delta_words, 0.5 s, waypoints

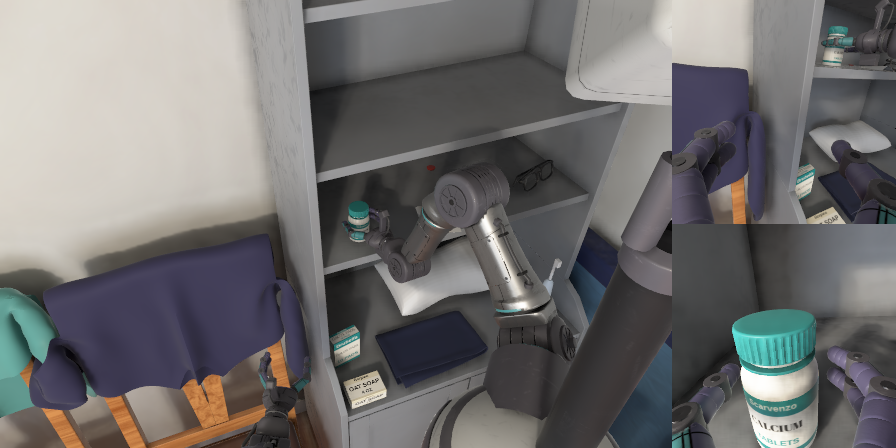R 24 651 796, -50 5 86, 86 0 50, 55, tips 0 -34 96, 8 32 97, -8 32 97. L -116 738 510, 9 0 100, 100 0 -9, 61, tips 0 36 96, 8 -36 97, -8 -36 97. Camera 1798, -3 64 77, 100 4 0

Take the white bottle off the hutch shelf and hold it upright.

R right 0 close 14t500506500i500491500m500491500 L open 1t500501499i500500499m500500499
